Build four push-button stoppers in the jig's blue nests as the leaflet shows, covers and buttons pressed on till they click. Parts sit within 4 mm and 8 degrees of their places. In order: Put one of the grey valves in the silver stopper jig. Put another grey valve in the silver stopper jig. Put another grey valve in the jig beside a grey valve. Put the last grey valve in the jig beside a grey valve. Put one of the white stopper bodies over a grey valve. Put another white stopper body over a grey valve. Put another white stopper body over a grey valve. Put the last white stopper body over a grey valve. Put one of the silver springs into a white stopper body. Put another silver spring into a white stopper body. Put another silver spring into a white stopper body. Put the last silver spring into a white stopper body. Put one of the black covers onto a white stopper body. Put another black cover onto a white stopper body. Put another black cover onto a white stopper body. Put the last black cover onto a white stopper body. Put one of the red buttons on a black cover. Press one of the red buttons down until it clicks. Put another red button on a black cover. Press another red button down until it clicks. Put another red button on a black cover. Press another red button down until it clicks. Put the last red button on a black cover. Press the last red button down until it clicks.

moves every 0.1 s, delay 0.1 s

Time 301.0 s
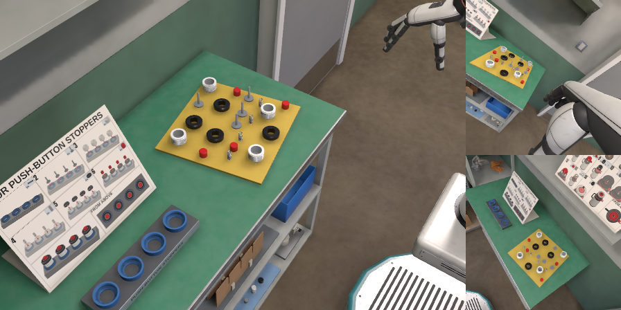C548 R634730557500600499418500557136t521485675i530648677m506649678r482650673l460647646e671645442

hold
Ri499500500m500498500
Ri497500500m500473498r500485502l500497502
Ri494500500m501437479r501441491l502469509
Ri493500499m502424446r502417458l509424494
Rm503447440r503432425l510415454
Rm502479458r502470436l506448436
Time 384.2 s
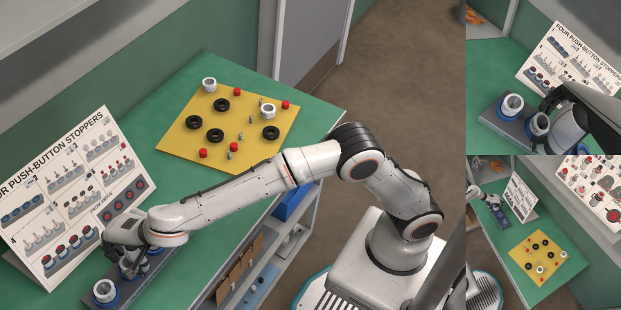C548 R437786412499600502417498555063t521524677i534608678m509608678r486558589l469557580e564692424

R502484502r500500503l500500502
R508480511r500499502l500500502
R518484527
R526490540500499500500r500499501l501499501
R529494545500498500500l501499501
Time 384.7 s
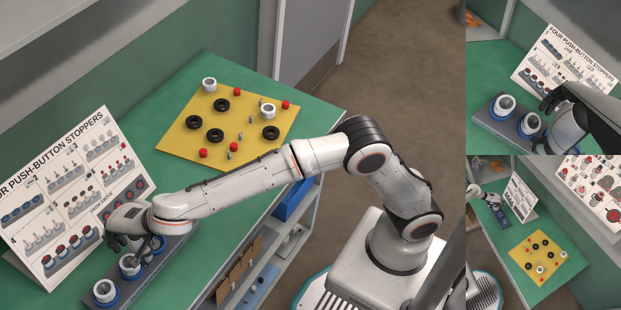C548 R440779418498600502417498555063t521524677i534608678m509608678r486557593l469556583e569688427

R530497545500498500500
R530498545500498500500
R530498546500498499500
R530499547500498499500
R530499546500497500500
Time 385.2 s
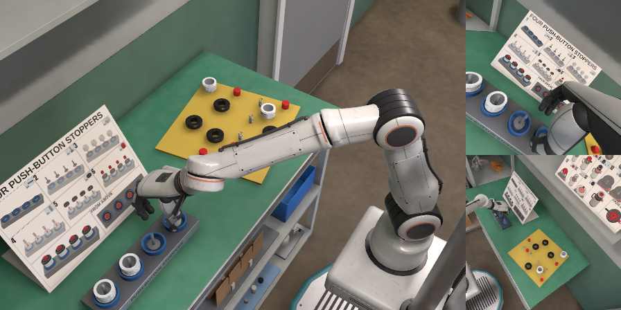C548 R455778443498600501414498552063t521524677i534608678m509608678r486557594l470555584e585679436

R530499546500497500500
R530498546501497499500
R530499546501497499500
R529499546500497500500
R530499546500497500500
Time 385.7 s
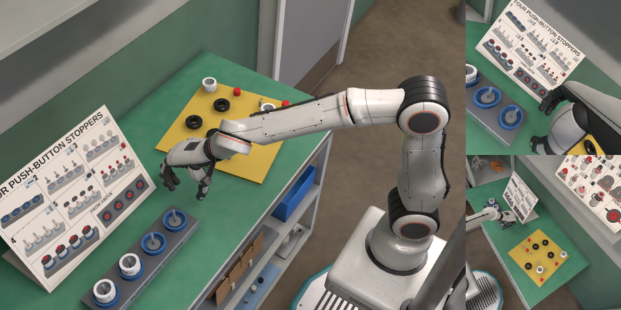C548 R471778468498600501411498546063t521524677i534608678m509609678r486557594l470555584e599676441

R530499547501497499500
R530499546501497499500
R530500546500497500500
R530499546501497500500
R530500547501497499500
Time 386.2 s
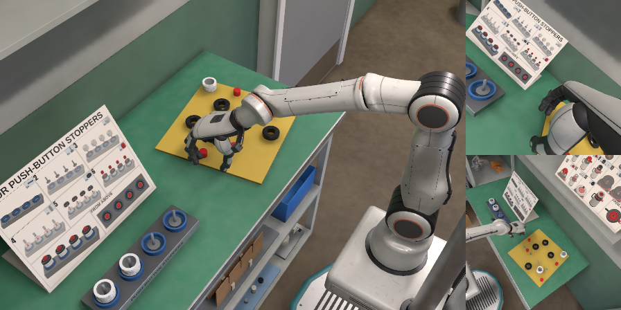C548 R486778493498600500408498540063t521524677i534608678m509609678r486557594l470555584e606674443

R530500546501497499500
R531500547500497499500
R530500546500497500500
R529499546501497500500
R530499546501497499500
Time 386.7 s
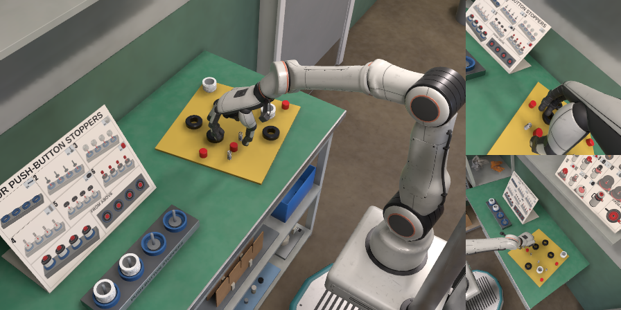C548 R502778519497600499406498535063t521524677i534608678m509609678r486557594l470555584e606675448

R530500545501497499500
R530501545501498499500
R529501545500498499500
R529501545500498499500
R529504544
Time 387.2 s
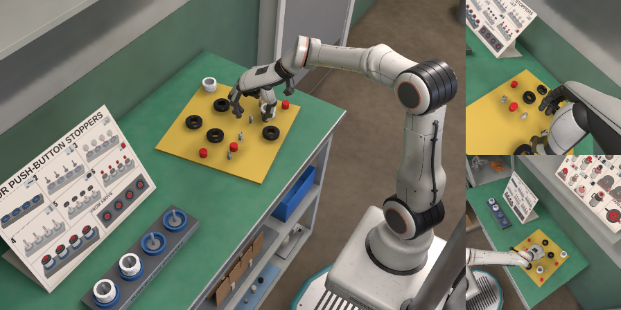C548 R517778545498600500404498529063t521524677i534608678m509609678r486557594l470555584e603677459

R528506542501499500500
R522510533
R514513520
R506510508
R502504502
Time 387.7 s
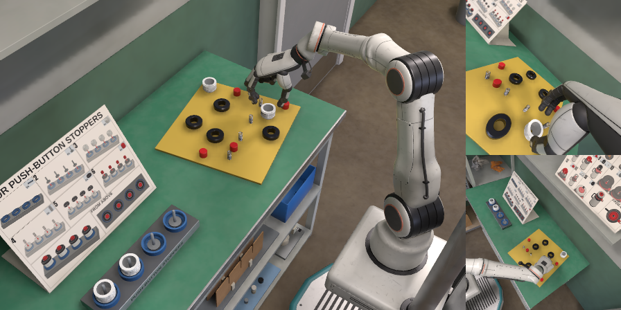C548 R529783564497600499404498527063t521524677i534608678m509609678r486557594l470555584e602682472

hold
R500499499
hold
hold
hold
R500499498
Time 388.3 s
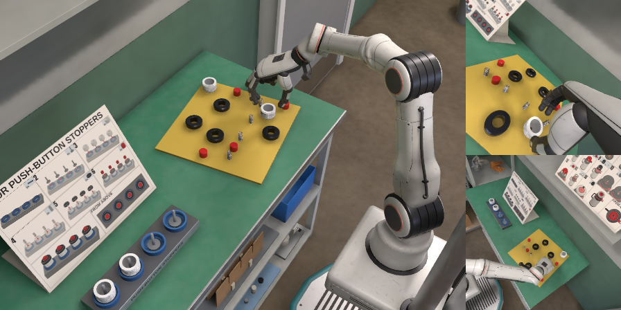C548 R530784565498600500404498528063t521524677i534608678m509609678r486557594l470555584e602682473

hold
hold
R500500499
hold
R501501499
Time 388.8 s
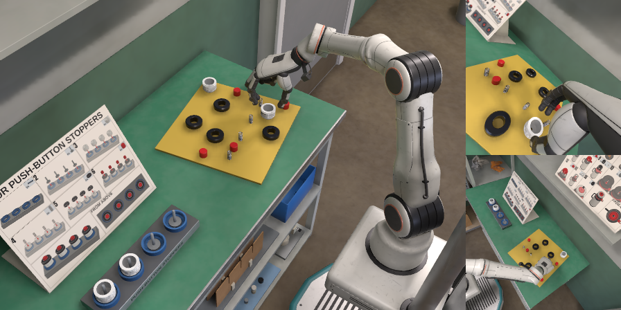C548 R529784565498600500404498528063t521524677i534608678m509609678r486557594l470555584e602682472

R501508499
R501516499
R501518498
R501514499
R501507499
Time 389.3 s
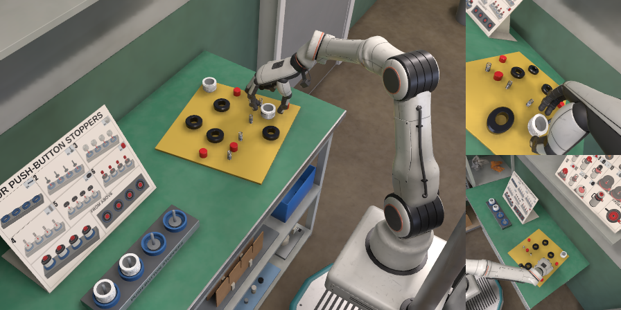C548 R530791565498600500404498527063t521524677i534608678m509609678r486557594l470555584e601683474

R500502499
hold
hold
Rt500503500i500497500m500497500
Rt500505500i500495500m500495500
Rt500505500i500495500m500495500
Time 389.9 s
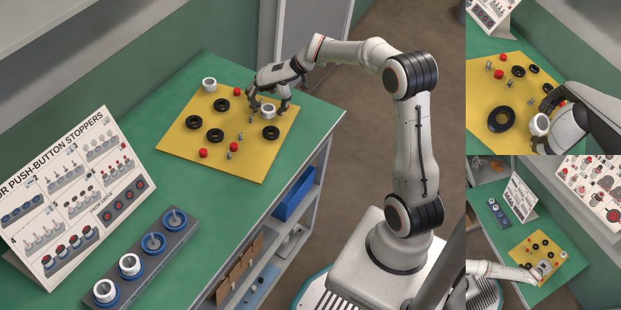C548 R530792565498600500404498528060t521526677i534607678m509607678r486557594l470555584e601683475

Rt500505500i500495500m500495500
Rt500504500i500494500m500495500
Rt500504500i500494500m500495500
Rt500504500i500494500m500495500
Rt500505500i500494500m500494500
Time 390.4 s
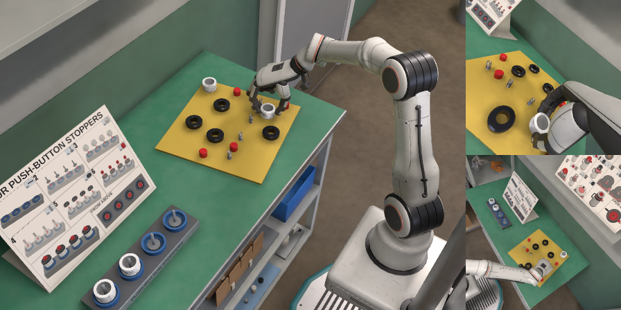C548 R530792565498600500404498528045t522532677i534598678m509599678r486557594l470555584e601683475

Rt500502500i500499500m500499500
Rt500507499i499498499m500498499r500500498l500500499
Rt501512498i499496499m500496498r500500496l501500496
Rt501514497i499494499m500494498r500500496l501501496
Rm500494498r500500496l501501496
R501497499t501514497i499492498m500492498r500500496l501501496
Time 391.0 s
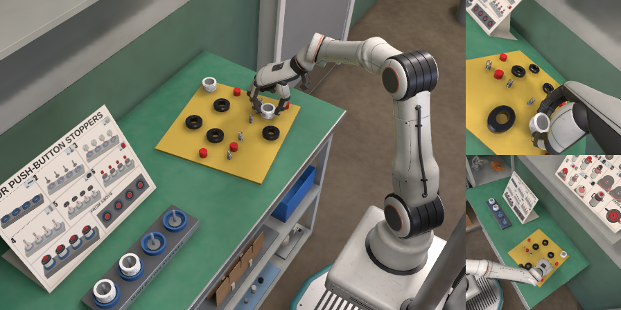C548 R530792565498600500404498528041t522534677i534596678m509597678r486557590l470556580e601683475

R501495499r500501496
R501487500r500501496l500501497
R500478499r500501496l500501497
R496467493
R492460486r500501496l500501497
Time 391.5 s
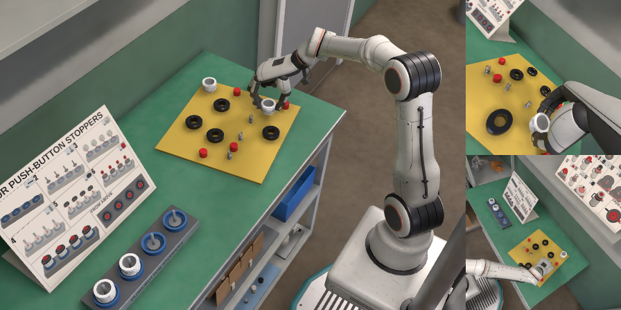C548 R530785564498600500404498528041t522534677i534596678m509597678r486558584l470558575e601682473

R485460475
R479468465
R475479458499501499500r499502499l500501499
R473487455499502499500
R472493454500502500500
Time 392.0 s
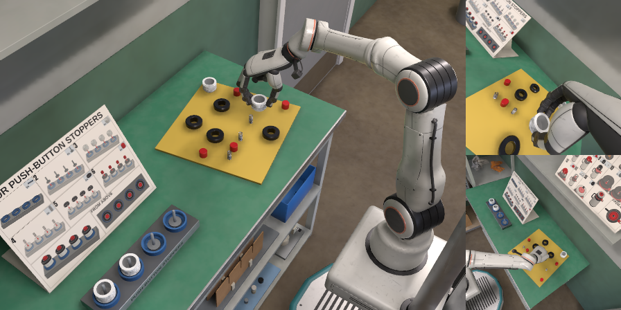C548 R519769547498600500404499529041t522534677i534596678m509597678r486559580l469559572e604677459

R472496454500502501500r500502499
R472498454499503501500
R472499454499503500500
R473499454500503500500
R473499454500503501500
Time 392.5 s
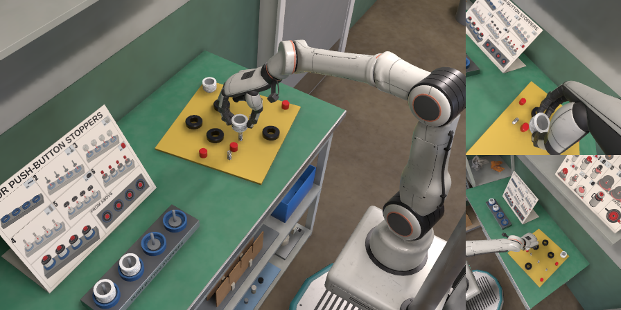C548 R504768522499600500406499534041t522534677i534596678m509597678r486561579l469559572e608675447

R472499454499504501500
R472499455499504501500
R472499454500504501500
R472499453500504501500
R473499454499504501500
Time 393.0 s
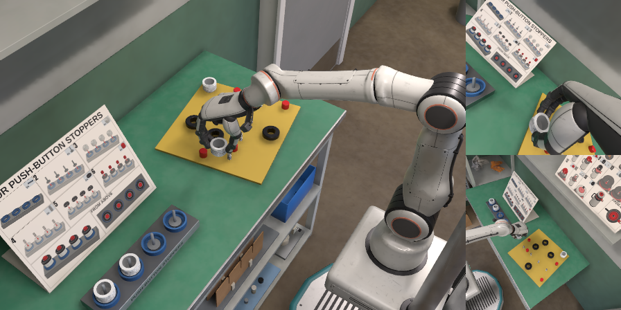C548 R489768497499600502409498542041t522534677i534596678m509597678r486561579l469559572e610674442

R473499455499503500500
R472499454499503500500
R472500454499504501500
R473500454499504501500
R473499454499503501500
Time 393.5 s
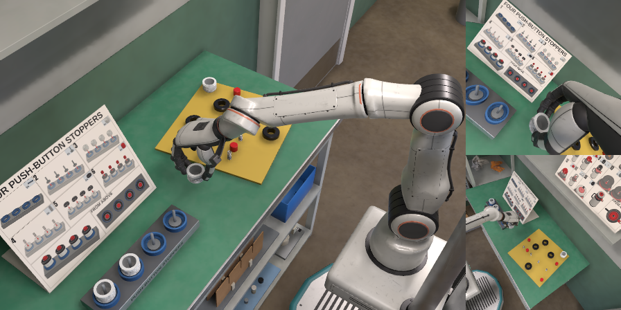C548 R474768471499600501412499548041t522534677i534596678m509597678r486561579l469559572e605675441

R473499455499503500500
R473500455499503500500
R473500456500503501500
R473500455500502501500
R474501457499502500500
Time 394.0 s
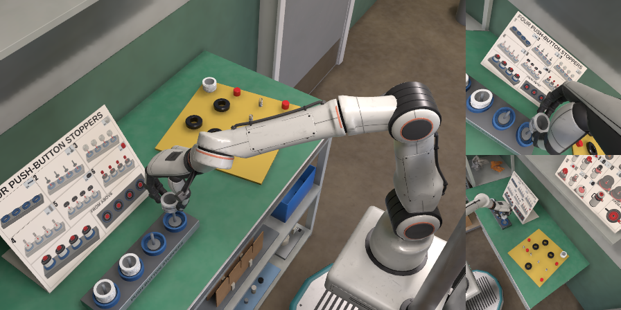C548 R459768446499600502416498554041t522534677i534596678m509597678r486561579l469559572e592677438

R477503461
R484505472
R491506483
R497504494
hold
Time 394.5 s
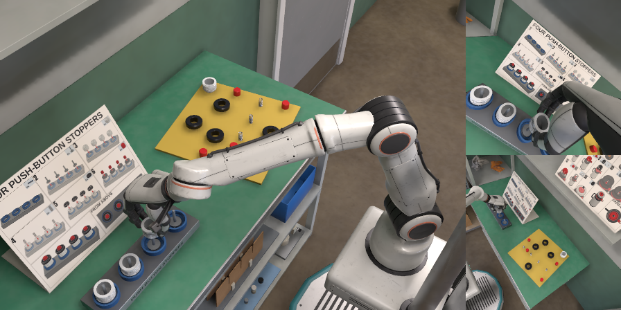C548 R449771430500600501417499555041t522534677i534596678m509597678r486561579l469559572e580682432

R501499500500500501500
hold
hold
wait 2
R502498502
hold
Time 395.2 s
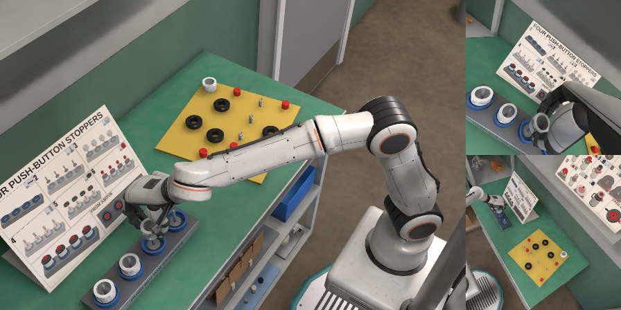C548 R449771430499600501417498555041t522534677i534596678m509597678r486561579l469559572e579682432

hold
hold
R501503501
R500509501
R500515501
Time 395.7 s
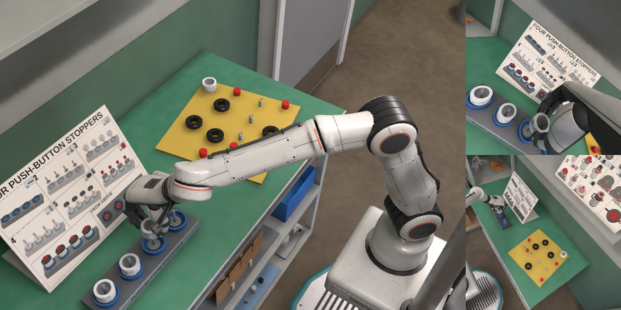C548 R449772431499600501417498555041t522534677i534596678m509597678r486561579l469559572e580682432

R501518501
R501520501
R501519500
R501516500
R502513500
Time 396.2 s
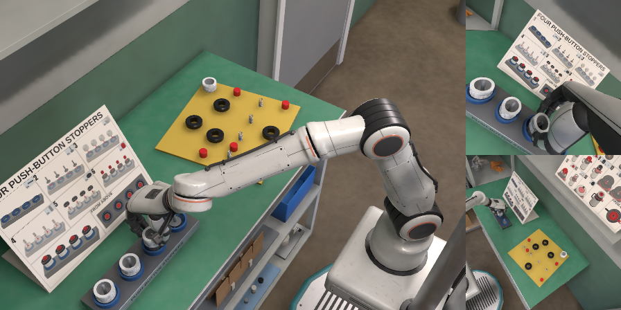C548 R449783431499600501417499555041t522534677i534596678m509597678r486561579l469559572e576683432

R502506500
R501501500
hold
hold
Rt501511498i499495499m500494498
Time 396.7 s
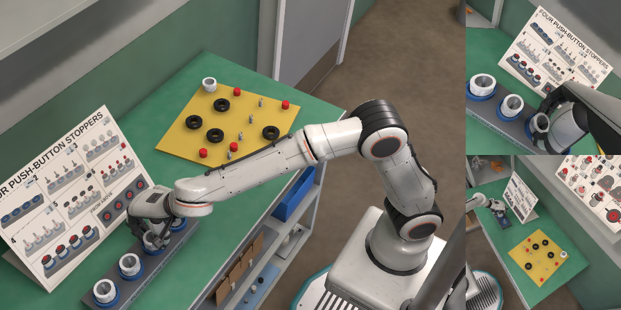C548 R449785431499600501417498555041t522534677i534596678m509597678r486561579l469559572e575684432

Rt500504500i500498500m500498500
Rt500499500i500501500m500501500
Rt500499500i500501500
Rt500499500i500502500m500502500
Rt500498500i500503500m500503500
Rt500495500i500507500m500507500r500499502l500499502
Rt500491499i500510499m500510499
Rt500494500r500497508l501497507
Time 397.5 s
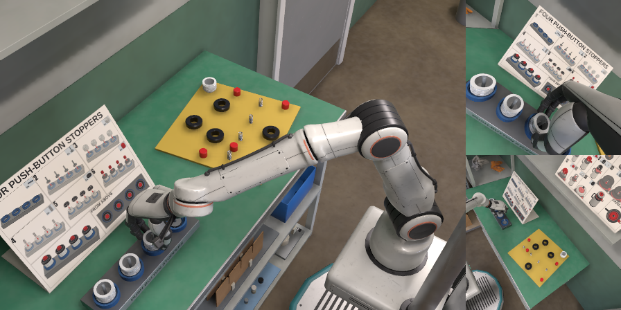C548 R449786431499600501417498555050t521530677i534600678m509602679r486561580l469559572e575684432

Rt500497500i499505500m500504500r500498505l501498504
Rr500496506l501498507
Rr500497505l501499506
R502497501m500499500
R502490501r500500503
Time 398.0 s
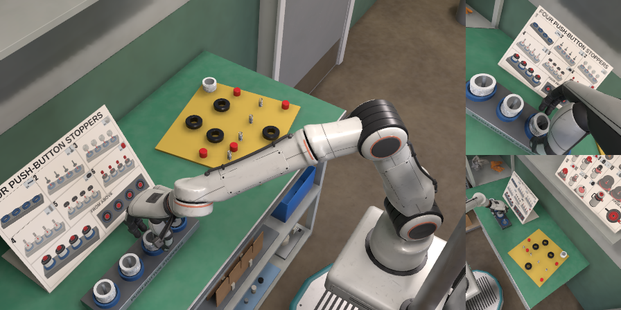C548 R449786431499600501417498555064t521524677i533609678m509609678r486556589l469556582e575684432

R503482504t500501500i500499500r500501502l500500501
R510482518500501500500
R518486534r500501502
R523491544499502500500
R525495547500503500500r500501501
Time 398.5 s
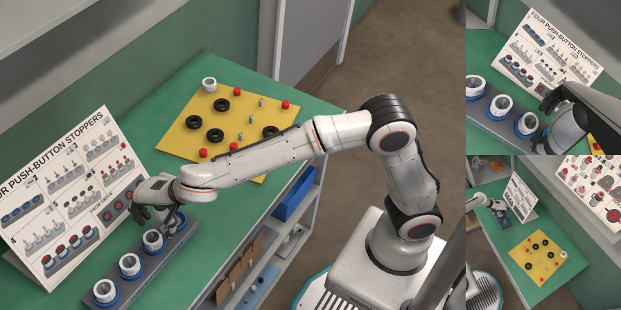C548 R453779438499600502417498556063t521524677i533608678m509609678r486556593l469555584e581681434

R525498547500503500500
R524498547500503500500
R522498548501503500500
R521499549501503500500
R519500549500504499500
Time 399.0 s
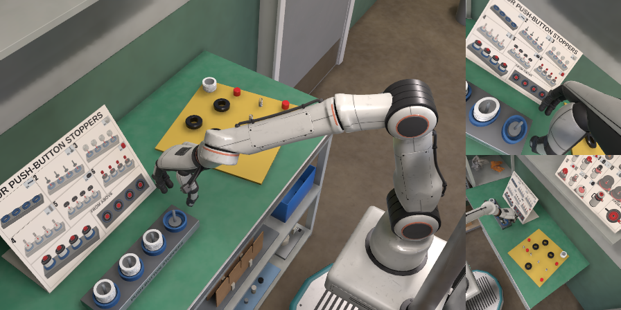C548 R465778464498600501420498560063t521524677i533608678m509609678r486557594l469555584e592677440

R517499551501504499500
R515499551501504500500
R513499551501504500500
R511499551501504500500
R510500552501505500500
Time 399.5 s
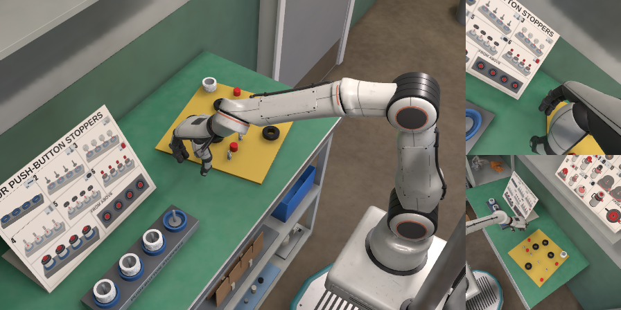C548 R473778492499600500424499565063t521524677i533608678m509609678r486557594l469555584e594677445

R508499553501505500500
R506499552501504500500
R505498552501504500500
R504499552501504500500
R504499552502505501500
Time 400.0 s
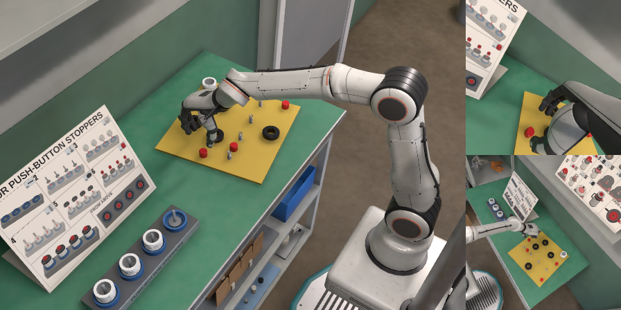C548 R476778521500600500430500571063t521524677i533608678m509609678r486557594l469555584e589679454

R504499552502505501500
R504498552501504500500
R503499553501504500500
R503499553501504501500
R504499552502503501500
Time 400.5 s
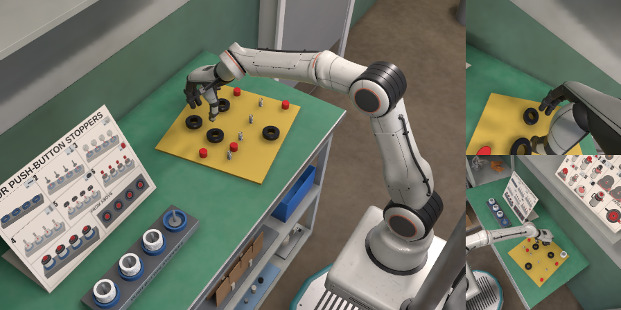C548 R477778550500600500435500576063t521524677i533608678m509609678r486557594l469555584e581686466

R504499552502503501500
R503499552501504501500
R503500552501503500500
R503502551502503500500
R503505549
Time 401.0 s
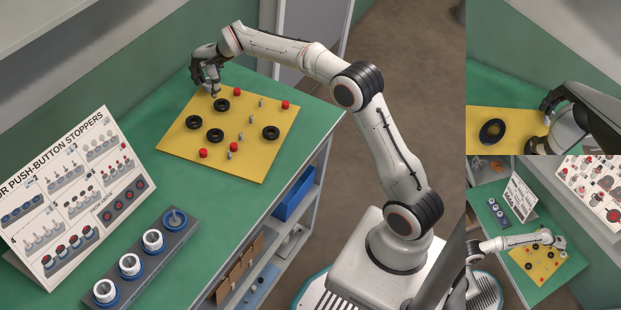C548 R478778579500600500440500580063t521524677i533608678m509609678r486557594l469555584e574698482

R502507543501502501500
R502511530
R501512516
R499507505
hold
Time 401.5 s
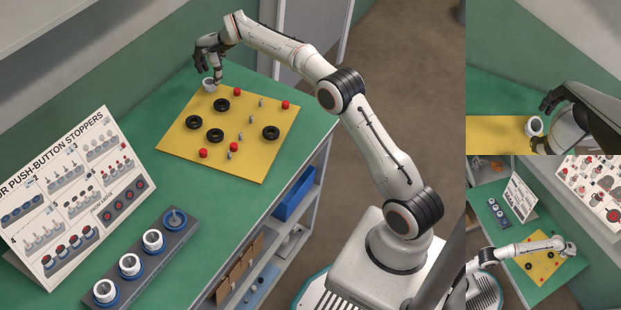C548 R479783599500600500442500581063t521524677i533608678m509609678r486557594l469555584e569713495

R500499499
hold
hold
hold
R500499498
hold
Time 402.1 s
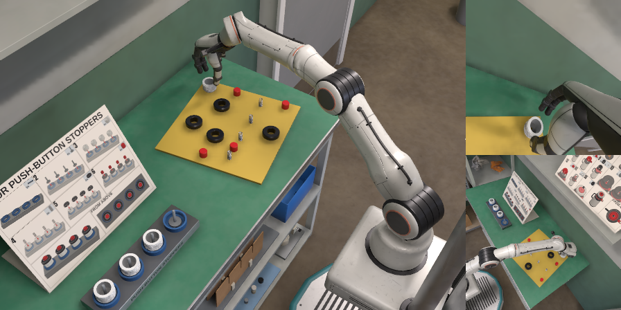C548 R479784599499600501442499582063t521524677i533608678m509609678r486557594l469555584e569713495

R500499498
hold
hold
hold
R501508500
R501517500
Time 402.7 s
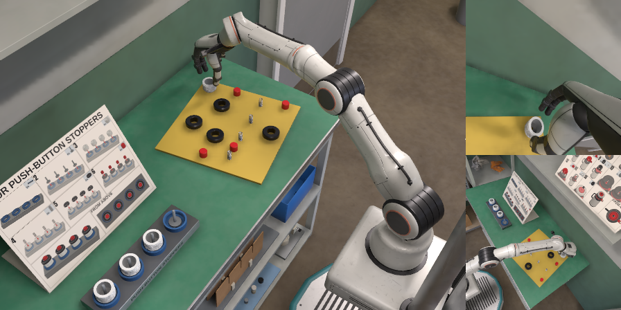C548 R478784599499600501442499582063t521524677i533608678m509609678r486557594l469555584e569712495

R501520500
R500514499
R500506499
hold
R501499499
